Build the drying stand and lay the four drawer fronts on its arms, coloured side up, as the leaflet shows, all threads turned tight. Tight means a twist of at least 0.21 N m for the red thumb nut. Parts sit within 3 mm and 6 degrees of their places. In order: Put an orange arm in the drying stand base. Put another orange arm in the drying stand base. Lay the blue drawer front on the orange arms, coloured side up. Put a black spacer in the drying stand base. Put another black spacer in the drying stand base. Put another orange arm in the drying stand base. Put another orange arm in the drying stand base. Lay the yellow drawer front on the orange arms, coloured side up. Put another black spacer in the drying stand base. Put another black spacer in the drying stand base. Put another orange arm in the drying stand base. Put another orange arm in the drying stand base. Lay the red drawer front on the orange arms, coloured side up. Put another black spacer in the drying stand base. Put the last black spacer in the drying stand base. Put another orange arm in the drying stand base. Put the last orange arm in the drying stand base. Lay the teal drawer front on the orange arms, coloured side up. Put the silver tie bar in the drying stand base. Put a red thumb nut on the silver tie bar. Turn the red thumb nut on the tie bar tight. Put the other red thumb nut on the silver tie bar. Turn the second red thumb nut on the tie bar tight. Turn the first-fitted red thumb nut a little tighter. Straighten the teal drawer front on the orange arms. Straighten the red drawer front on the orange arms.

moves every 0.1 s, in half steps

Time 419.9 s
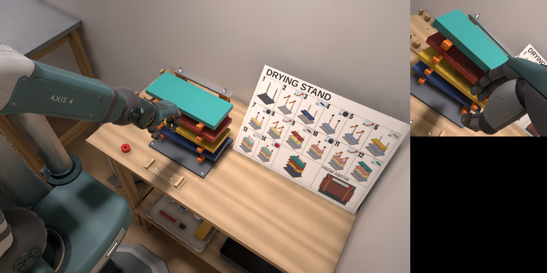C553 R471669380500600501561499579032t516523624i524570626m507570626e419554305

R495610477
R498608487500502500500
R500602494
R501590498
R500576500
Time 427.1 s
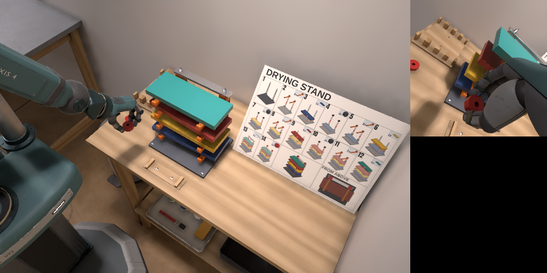C553 R443674394500600501570499571022t515528624i524564625m506566625e387554332

R534400458500516500500
R552408475498514499500m499485494
R571418495498512499500
R586436521498510499500t503525491i498489496m499487495
R593454536500508500500t502519494i499492497m500490496
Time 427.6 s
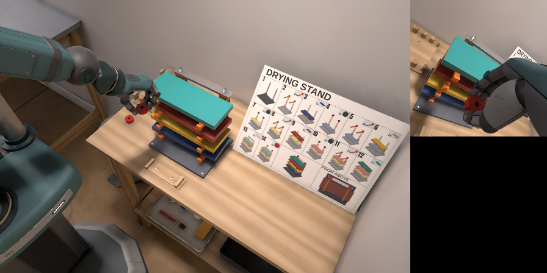C553 R456654392500600500577500564022t515528624i523564625m506566625e379553323

R599468544500506500500
R602476547500506500500
R602482547501506498500t502522493i498489497m500488495
R605484546501506498500t503525491i498488496m500486494
R606490542t503528490i498486496m499485494
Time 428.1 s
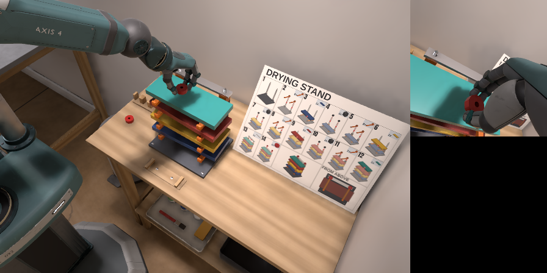C553 R485647405499600500581501559022t515528624i524564625m507566625e397557336

R605494538501506498500t503528489
R602500535501506498500i498487496
R597502531501506498500
R584506525501504498500
R565506519501504498500
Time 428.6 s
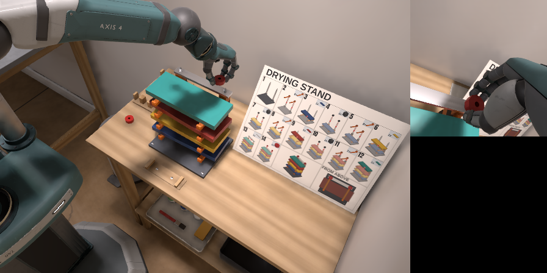C553 R509648413499600499583501555022t515528624i523564625m505566625e416567347

R537504508
Rt503525491i498488496m500486494
Rt502518494i499491497m501489496
hold
R500502500
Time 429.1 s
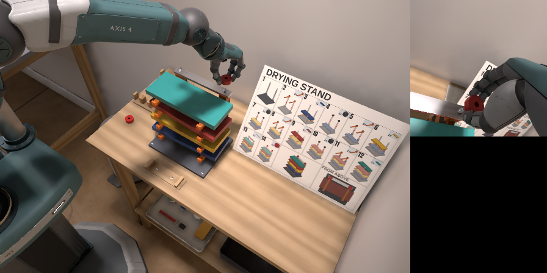C553 R512648414500600500584500555023t515527624i524564625m507566625e419569349

R499510502501500498500
R499518504
R499524502
R499526502501500498500
R500522500
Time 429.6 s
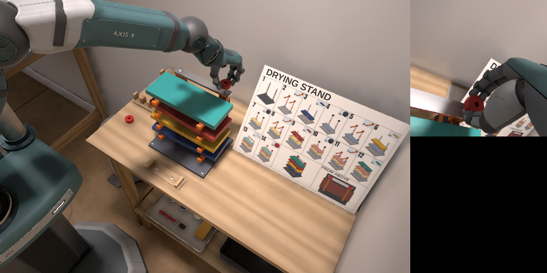C553 R512653414501600501584499555023t515527623i524564625m507566625e420570350

R498518499
R498512499
R500510500
R500504500503506503500
R501502498507512504500t503521493
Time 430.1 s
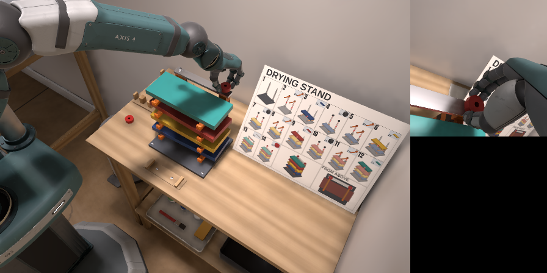C553 R512655414500600502585499553022t514527623i524564624m507566625e421571350

R501502496516526509500t504524492i498490497m499487495
R502500494525538512500t504527490i498488496m499486494
R502500494531544514500t504528490i498487496m499485494
R500500494532544510500
R500500494533540508500t504522493i498491497m499489496
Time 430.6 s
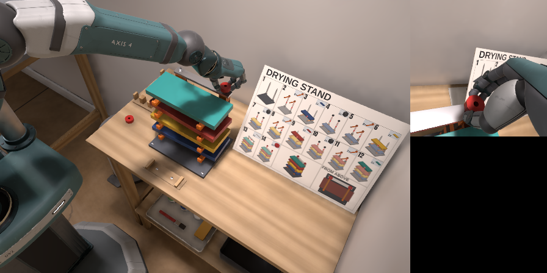C553 R512655414496596527598499521022t515528624i524564625m507565624e420569348

R499500496530532505500t503519494i498492497m499490496
R499500497518520504500
Rt503523493i498490497m500489497
Rt504526491i498488496m500488496
Rt504529489i498487495m500486495
Rt503522493i499490497m500489497
Rt501508498i500497499m500496499
Rt500499500i500501500m500501500
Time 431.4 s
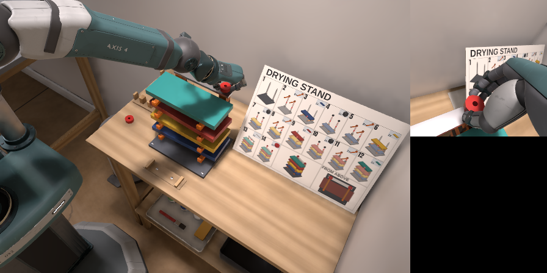C553 R513655414497593537600499509024t516526624i524565625m507566624e418568347

Rt500497500i499503500m499503500
Rt500496500i499505500m500505500
Rt500490500i500512500m500512501
Rt500492500i500509500m500509501
Rm500504501
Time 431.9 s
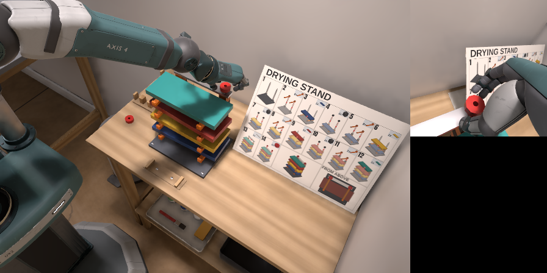C553 R512655414497593537600499509045t515517624i523576625m506577625e418568347

Rt500499500i500501500
hold
R500500500498498499500
R505500504485484495500
R508498509473468491500
R511498512466458489500
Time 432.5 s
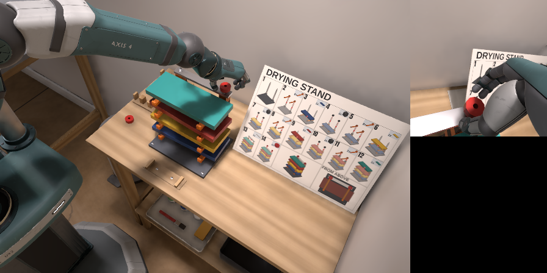C553 R513655414496596528598498521045t515516624i523576625m506576625e420569348

R509498511466456489500
R509498511466456489500
R508498513470458490500
R503498522481470494500t499502500
R501500530492486498500
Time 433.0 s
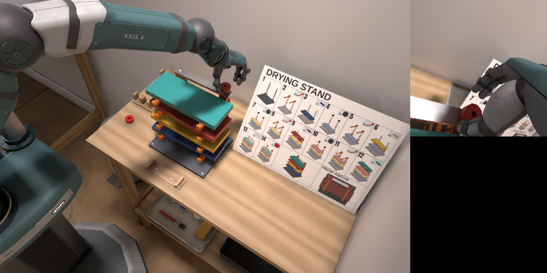C553 R515655418500600500583501555050t515511624i523576625m506576625e424573352

R509500532500494500500t499507500
R520500529t500509500
R532500519503502499500t499511500
R537500503503504499500t496513499
R534500486500504500500t493512499
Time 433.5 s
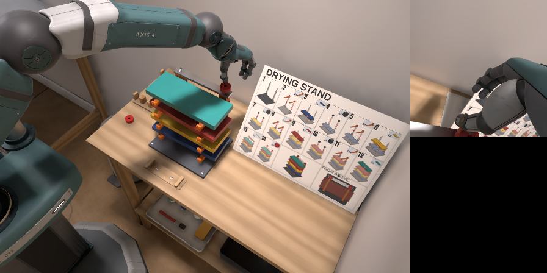C553 R521655422500600500583500555040t521521624i523576625m506576625e428578355

R524502472500506500500t490506499
R507502464t491500500
R492502466500504500500t493496500
R479500474t497494500
R471502485t500492500
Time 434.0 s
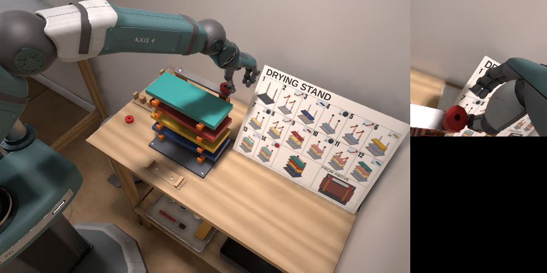C553 R521655414500600499585501553037t509525623i523576625m506576625e427576352

R467500498502498501500t502490501
R467500512500496500500t504491501
R475500526500496500500t507493501
R488500536502496501500t510497501
R506500535t510502501
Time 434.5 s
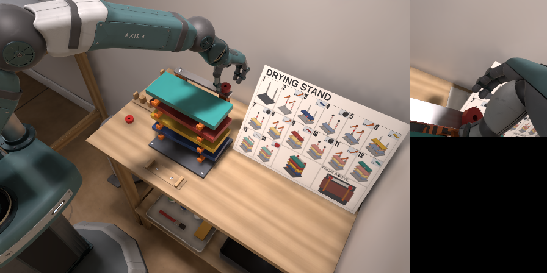C553 R515655419500600500583500556053t513508624i523576625m506576625e424574353

R520502529500498500500t508506501
R531502516500500500500t505509500
R537500503501504498500t501511500
R533500488503506499500t497511500
R525502474500506500500t495509500
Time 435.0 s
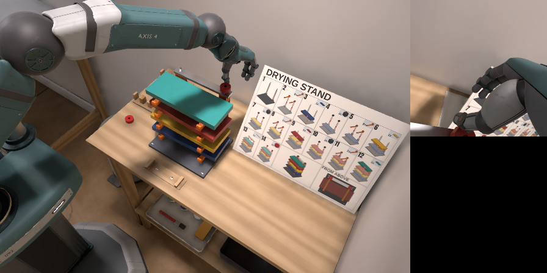C553 R522655422500600500584500555044t525518624i523576625m506576625e428579355

R510502463500506500500t493504500
R495502463t491498500
R478502470t489492500
R466504483t490488501
R462504501500498500500t494484501
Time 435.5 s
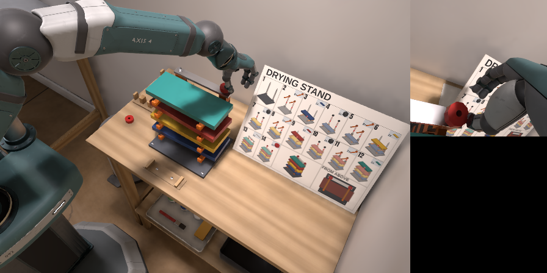C553 R519656414500600500585500553037t509524623i523576625m506576625e426575352

R464502514500496500500t499485501
R474502528500494500500t504489501
R488500536500494500500t507494501
R506500535t509499501
R520502529t509505501
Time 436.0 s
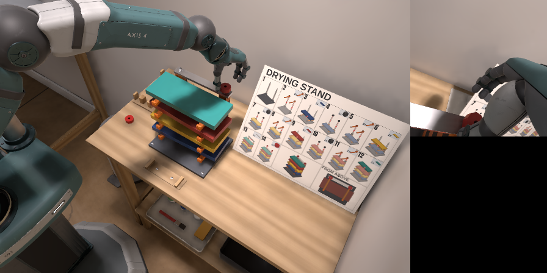C553 R516656421500600499582500557057t513504624i523576625m506576625e425575354

R531502516502502501500t507510501
R537502503502504501500t503514500
R534500486502506501500t498515500
R526500473501506498500t495514500
R512502462501504498500t492509500
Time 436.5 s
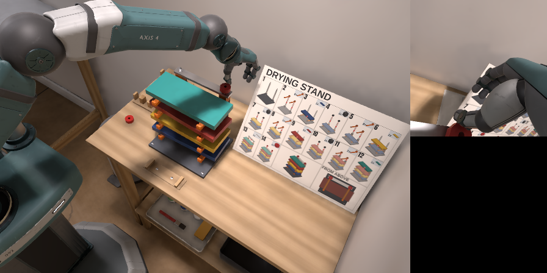C553 R523656420500600500584500554040t527521624i523576625m506576625e429579355

R495502463500504500500t490501500
R479502472500502500500t488495500
R467504485500498500500t489491501
R462504501500496500500t493487501
R464502514500496500500t498486501
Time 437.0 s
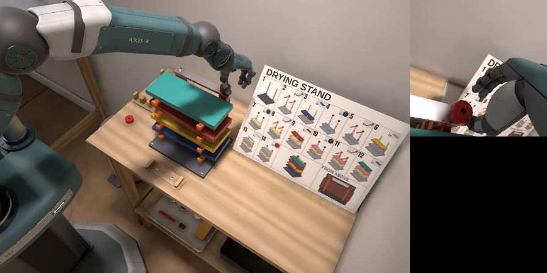C553 R518656414500600500584500554039t505522623i523576625m506576625e425574352

R474502528500494500500t503488501
R486500538500494500500t507493501
R503500537t510498501
R520500529t512504501
R532502517t510510501
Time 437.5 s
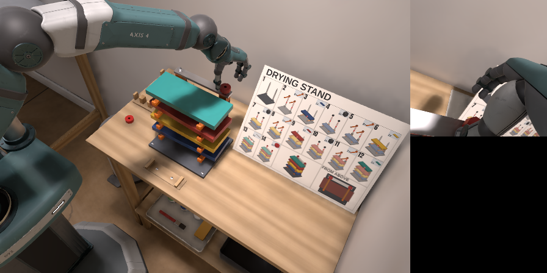C553 R517656422500600499582501557058t517504624i523576625m506576625e426576355

R537502503502504501500t505514500
R534500486502506501500t500516500
R526502473500506500500t496514500
R514500464501504498500t490510500
R497502463501504498500t488502500
